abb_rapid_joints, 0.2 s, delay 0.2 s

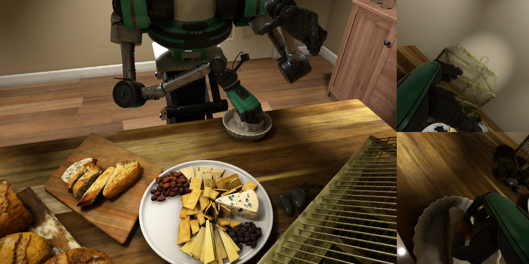R joints 41 12 -61 117 18 -83 46, 386 131 37, -10 18 -98, 87 49 0, 15, tips 17 26 106, 17 66 108, 6 45 64, -10 42 57, -22 41 52. L joints 49 26 -18 132 10 -73 110, 574 107 406, 68 -72 -13, -73 -68 -7, 96, tips 15 12 123, 21 -106 124, 4 -106 125, -13 -107 122, -28 -104 102. Torso joints 186. Camera 1155 -220 653, -76 17 -63, 22 98 0
T_ROB_R: MoveAbsJ [41.4,11.7,-60.7,116.8,18.2,-83.0,45.5], vmax, fine, tool0;
T_ROB_R: g_MoveTo 15.0;
T_ROB_R: Set_thumb [17.1,25.7,106.5];
T_ROB_R: Set_index [17.3,66.5,107.8];
T_ROB_R: Set_middle [6.1,44.9,64.4];
T_ROB_R: Set_ring [-10.2,42.3,57.2];
T_ROB_R: Set_little [-21.7,41.0,52.4];
T_ROB_L: MoveAbsJ [49.1,25.6,-18.5,131.8,10.4,-73.4,110.3], vmax, fine, tool0;
T_ROB_L: g_MoveTo 96.0;
T_ROB_L: Set_thumb [15.0,12.0,123.1];
T_ROB_L: Set_index [21.1,-105.6,124.2];
T_ROB_L: Set_middle [4.0,-106.2,125.3];
T_ROB_L: Set_ring [-12.6,-106.9,121.5];
T_ROB_L: Set_little [-28.1,-104.4,102.2];
Set_torso [185.9];

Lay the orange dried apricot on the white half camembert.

T_ROB_R: g_MoveTo 18.2;
T_ROB_R: Set_thumb [16.8,23.1,106.4];
T_ROB_R: Set_index [17.5,69.0,107.6];
T_ROB_R: Set_middle [6.1,44.9,64.3];
T_ROB_R: Set_ring [-10.5,41.7,57.7];
T_ROB_R: Set_little [-21.1,40.1,53.3];
